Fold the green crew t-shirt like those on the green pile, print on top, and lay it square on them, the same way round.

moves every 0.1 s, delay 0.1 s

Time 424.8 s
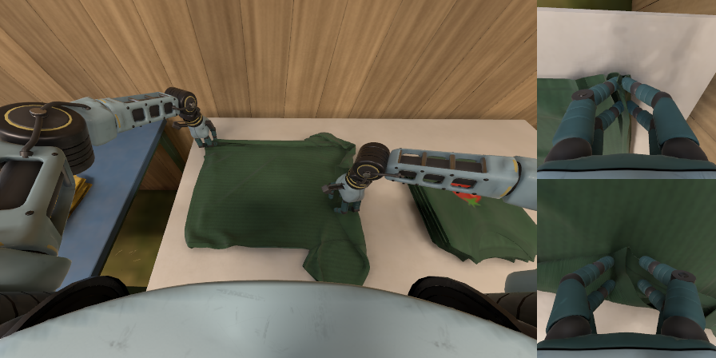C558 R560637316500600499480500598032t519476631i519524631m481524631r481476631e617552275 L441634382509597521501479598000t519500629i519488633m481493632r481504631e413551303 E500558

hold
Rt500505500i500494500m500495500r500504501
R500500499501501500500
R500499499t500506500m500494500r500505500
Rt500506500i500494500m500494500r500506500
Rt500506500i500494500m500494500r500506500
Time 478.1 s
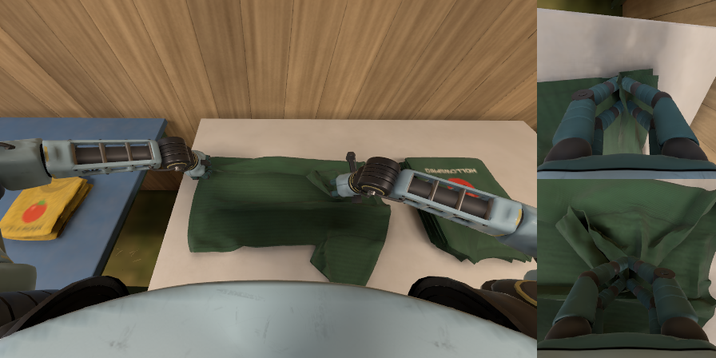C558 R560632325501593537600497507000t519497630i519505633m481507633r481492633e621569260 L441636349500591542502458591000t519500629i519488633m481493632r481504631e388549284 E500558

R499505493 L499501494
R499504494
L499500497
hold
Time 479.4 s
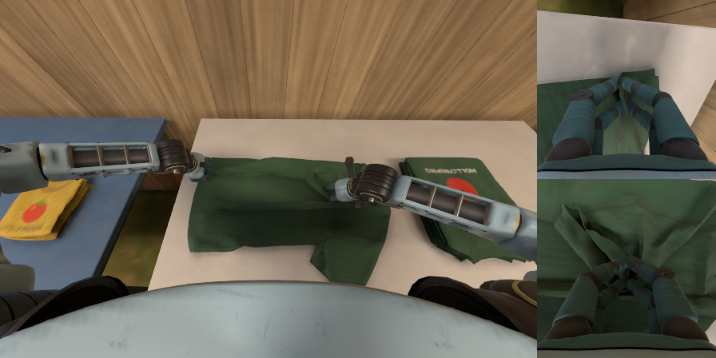C558 R559634323501593537600497507000t519494630i519505631m481507632r481492632e621569260 L440636348500591542502458591000t519501628i519488632m481492631r481505629e387549283 E500558

Rt500480502m500524500r500477500 Lt500529502i500480499m500477500r500526501
R500499498m500516500r500484500 L500499498t500516501i500486501m500484501r500517501
R500493495m500506500r500494500 L500497492t500505500i500495500m500494500r500506500
R501486491 L500494486
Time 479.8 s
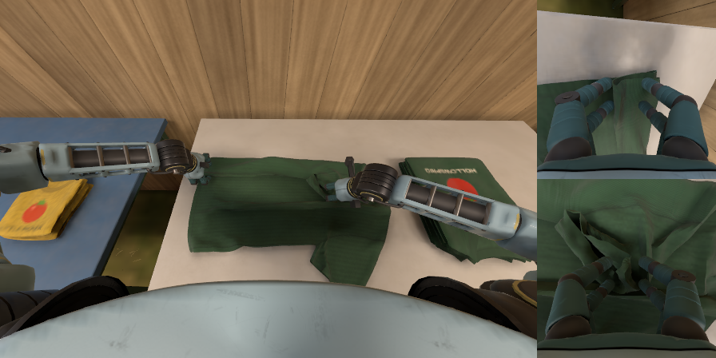C558 R559634323500593537600497507035t519474631i519525631m481528631r481472631e621569260 L440636348500591542502458591041t518529631i519472631m481473631r481528631e387549283 E500558

R503480490r500501500 L499489483
R506478491 L499484484
R508477493 L499481487
R508477494 L499479489
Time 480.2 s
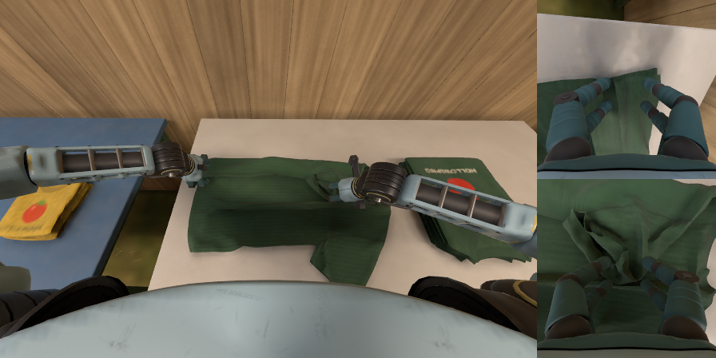C558 R560628321501593538600497507039t519472631i519528631m481529631r481471631e623566258 L440633343500590543502457590041t518529631i519472631m481472631r481529631e385549280 E500558

R509477494 L499478490r500499500
R508477494 L499478490
R510479493499499500500 L499478490
R512480493497498499500 L498479490
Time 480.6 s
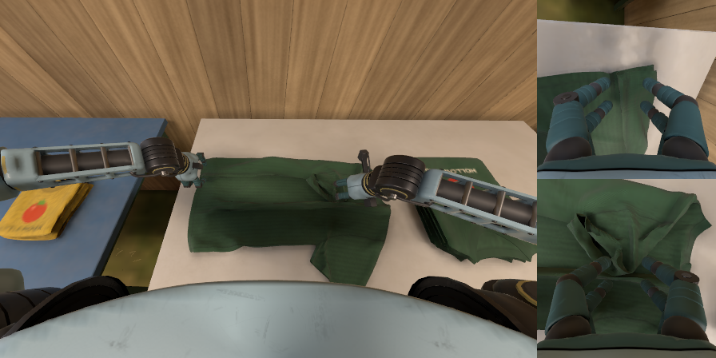C558 R563621319500593538600497507039t519472631i519528631m481529631r481472631e625560255 L440626340500590543502457590041t518529631i519472631m481472631r481528631e382547276 E500558

R515482493496496499500 L498479489498500500500
R517483493495495498500 L498480487496500500500
R517483493495494498500 L498481486494500500500
R518484493495494498500 L498482485492500500500
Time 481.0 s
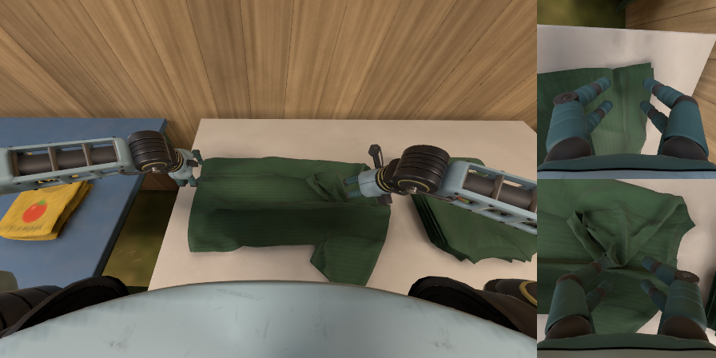C558 R567615317500594534599496511039t519472631i519528631m481529631r481472631e627553250 L439619337500591541501459591041t518529631i519472631m481472631r481528631e380545272 E500558

R518484493495493498500 L497482485492500500500
R518484493494493499500 L497482485492500500500
R518484493494493498500 L497482484492500500500
R518484492494494498500 L497482485492500500500
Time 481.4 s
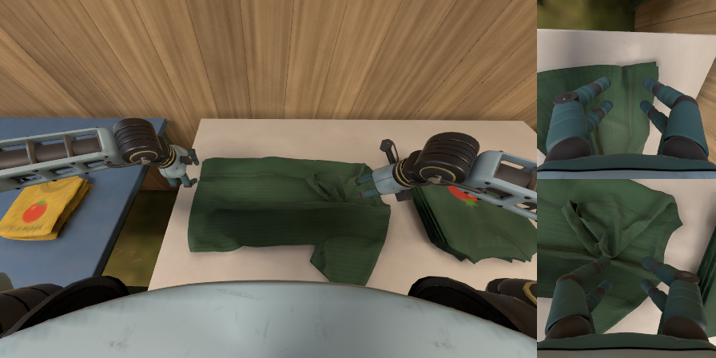C558 R573609315500596529598495519039t519472631i519528631m481529631r481472631e627547245 L438613332500594533502467594040t518528631i519472631m481472631r481528631e378544269 E500558

R518484493495494498500 L497482485492500500500
R517484493495494498500 L497482485492500500500
R517484493495494498500e499494490 L497482485492500500500
R517484493495494498500 L497482485493500500500e500494496
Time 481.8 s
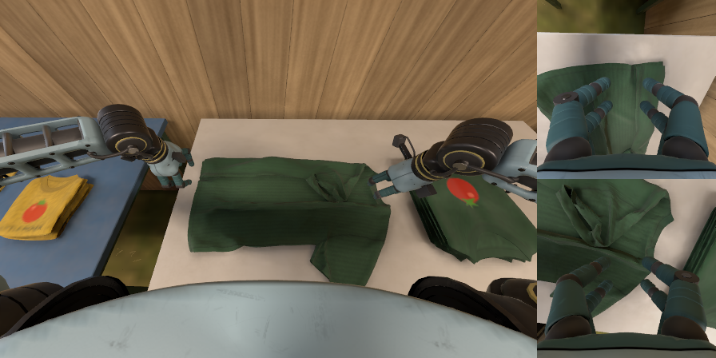C558 R579604312500598522596494526039t519472631i519528631m481529631r481472631e627543241 L437607326500597524502476597040t518528631i519472631m481472631r481528631e377543266 E500558

R512489494496496499500 L498488489495500500500e500493497
L499493494
L500498498
hold
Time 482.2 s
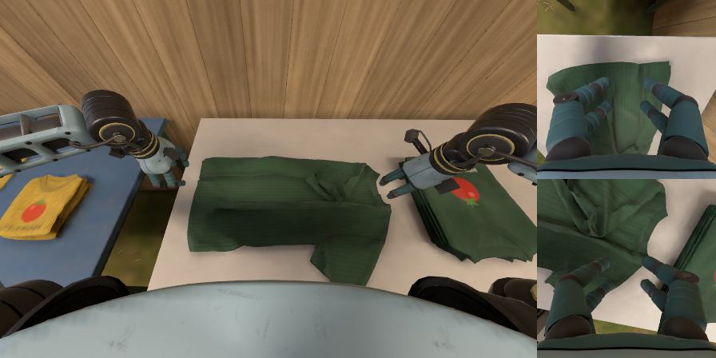C558 R584599310500598518595494532039t519472631i519528631m481529631r481472631e627540238 L436602323500598518501482598040t518528631i519472631m481472631r481528631e377540265 E500558

hold
hold
B496500500
R500499499 B486500499
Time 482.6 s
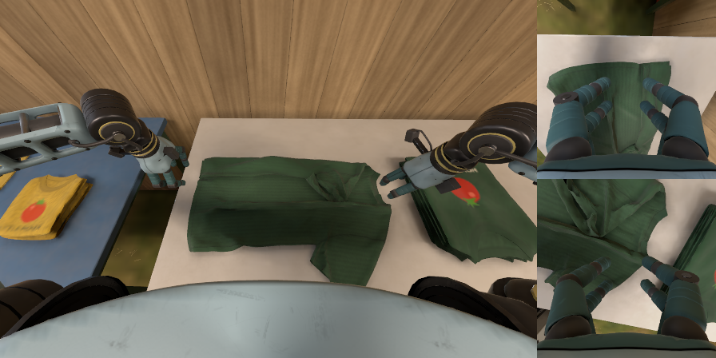C558 R584599310500598517595494532039t519472631i519528631m481529631r481472631e627540238 L437602323500598518501482598040t518528631i519472631m481472631r481528631e377540265 E500558

B471500499
B457500498
B445500498
B439500497
